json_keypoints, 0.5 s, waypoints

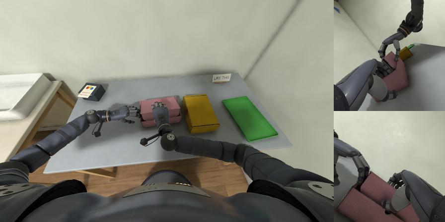R 473 62 871, 64 19 -75, 72 20 67, 47, tips 15 16 124, 21 78 125, 4 78 125, -13 79 122, -28 81 109. L 458 180 825, 16 -61 -77, -18 75 -63, 52, tips 15 -13 125, 21 -80 125, 4 -81 125, -12 -81 122, -28 -83 109. Base. Head 0 55. Camera 120 -1 1392, 58 0 -82, 0 -100 0
{"right": {"points": [396.7, 39.1, 961.0, 449.3, 54.7, 849.1, 497.6, 68.3, 893.9], "thumb": [15.0, 15.9, 124.1], "index": [20.7, 78.2, 125.1], "middle": [3.6, 78.1, 124.9], "ring": [-12.6, 78.7, 121.8], "little": [-27.6, 80.8, 108.9]}, "left": {"points": [438.9, 253.6, 918.0, 451.9, 207.1, 802.3, 465.1, 152.9, 848.1], "thumb": [14.9, -13.0, 124.6], "index": [21.0, -79.9, 124.7], "middle": [3.9, -80.5, 125.0], "ring": [-12.4, -80.8, 121.6], "little": [-27.6, -83.0, 109.4]}, "base": [0.0, 0.0, 0.000], "head": [0.000, 0.960]}

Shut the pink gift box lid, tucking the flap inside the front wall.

{"right": {"points": [417.8, 45.3, 967.6, 422.9, 47.2, 840.8, 497.1, 68.2, 871.1], "thumb": [15.1, 9.0, 124.0], "index": [20.7, 87.2, 125.5], "middle": [4.6, 86.9, 125.3], "ring": [-12.6, 86.4, 121.8], "little": [-27.6, 88.0, 108.9]}, "left": {"points": [439.2, 252.8, 911.3, 452.1, 202.9, 799.2, 463.0, 159.2, 834.5], "thumb": [14.8, -13.7, 124.5], "index": [21.0, -76.9, 125.7], "middle": [3.9, -70.6, 123.1], "ring": [-12.1, -80.5, 121.6]}}
